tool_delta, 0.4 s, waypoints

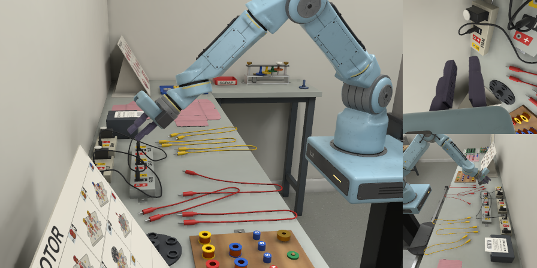R -152 350 987, -72 66 -22, 58 74 33, 18. Base. Camera 511, 1 33 94, 100 -2 0

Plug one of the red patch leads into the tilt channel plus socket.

R446519484483496587500 B500500500
